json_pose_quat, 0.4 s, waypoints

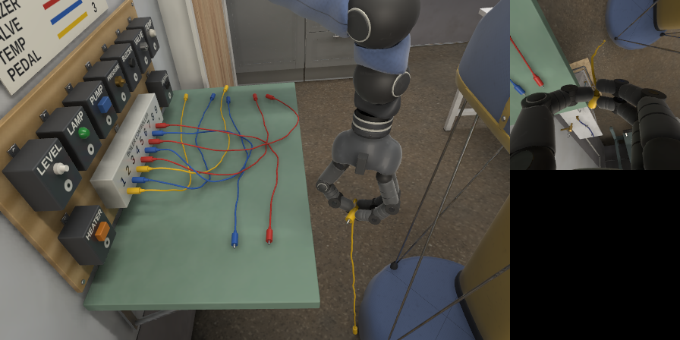R 409 105 907, 6 12 -99, -93 37 -1, 3, tips 0 -13 158, 15 10 160, -15 14 160. Base. Camera 534 523 1410, 10 -73 -67, -99 -4 -9
{"arm": {"position": [0.409, 0.105, 0.907], "rotation": [0.058, -0.559, 0.827, 0.034], "gripper": 0.003, "thumb": [0.000, -0.013, 0.158], "index": [0.015, 0.010, 0.160], "middle": [-0.015, 0.014, 0.160]}, "base": [0.000, 0.000, 0.000]}

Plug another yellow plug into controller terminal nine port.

{"arm": {"position": [0.457, 0.116, 0.992], "rotation": [0.072, -0.483, 0.872, 0.040], "gripper": 0.000, "thumb": [0.000, 0.003, 0.147], "index": [0.015, -0.003, 0.152], "middle": [-0.015, -0.002, 0.151]}}
